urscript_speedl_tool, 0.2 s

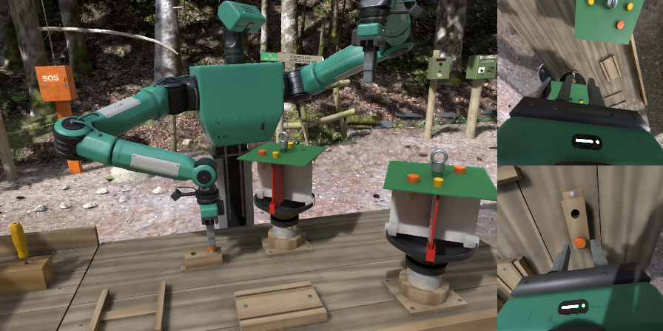R -135 502 907, 0 100 0, -17 -1 99, 41. L 299 51 867, 0 100 0, -50 0 -87, 30. Base. Camera 1368, -1 29 96, 100 4 0

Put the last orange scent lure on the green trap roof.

speedl(in_tool([-0.002, 0.000, 0.051, 0.00, 0.00, 0.00]), a=5) # right
rq_move(160) # right
speedl(in_tool([0.000, 0.000, 0.000, 0.00, 0.00, 0.00]), a=5) # left
rq_move(185) # left
set_base([0.000, 0.000, 0.00])
